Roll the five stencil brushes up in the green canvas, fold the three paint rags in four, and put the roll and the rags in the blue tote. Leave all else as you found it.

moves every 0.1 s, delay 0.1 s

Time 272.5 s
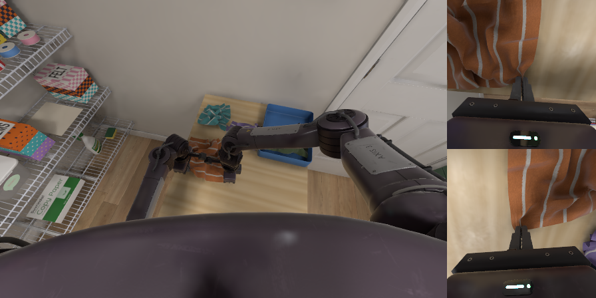C561 R510693321500600500508500600002e570583306 L462691330500600500478500402002e445623243

R501481497500505500500 L502486499500501500500
R502478497501505500500 L502483499501501500500
R505474496502505499500 L503477498503501500500
R507468496504504499500e512483505 L504471497505500499500
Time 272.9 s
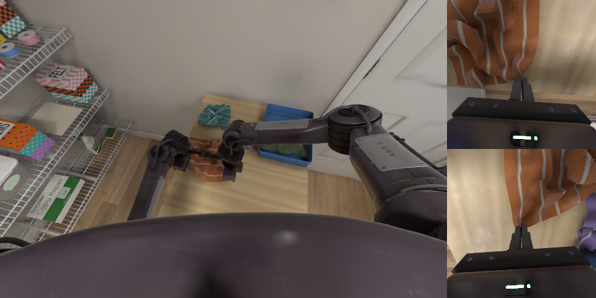C561 R511681319501600503517497599002e575579306 L463681329500600503477503403002e447623240

R509462494507504499500e513477506 L506463497507500498500
R511459493509504498500e513479504 L508458496509500498500
R511458493510504497500e509475506 L508457496510500498500
R510459493510503498500e502468508 L508458496509500497500
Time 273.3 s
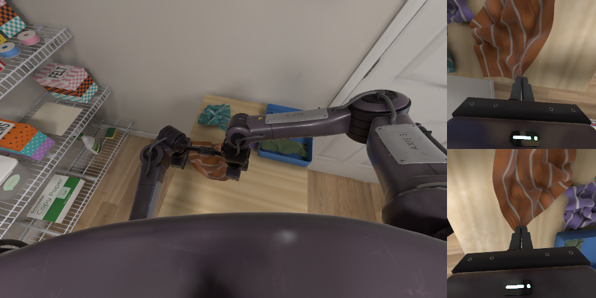C561 R515665317503599515521485597002e581569309 L466666328503599515478515404002e450624233

R510462493509501498500e497461510 L506461496508500498500e506499488
R509465492508500497500e492458510 L506464495508500498500
R508464491508500497500e488458508 L505465493508500498500
R508464490508500498500e485455505 L505464491508500498500
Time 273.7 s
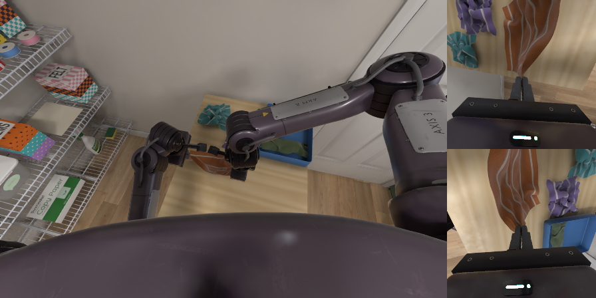C561 R519647314506595529521470593002e578551313 L469647326507596528479529407002e453623227

R508465489507500498500e482455502 L505464489508501498500
R508467488507501498500e482456499 L505467489508501498500
R507470490506501498500e482461496 L504471491507500499500
R505476492505500498500e484468495 L502476492505500499500
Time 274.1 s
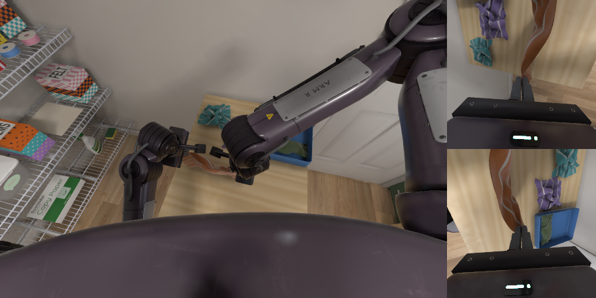C561 R522635310508592538521461590002e571532313 L470635323509592538479539410002e455622222

R503483494504500499500e487476495 L502483494503500499500
R502490496e493486496 L502491496502500499500
R501496498501500500500 L501496498
hold
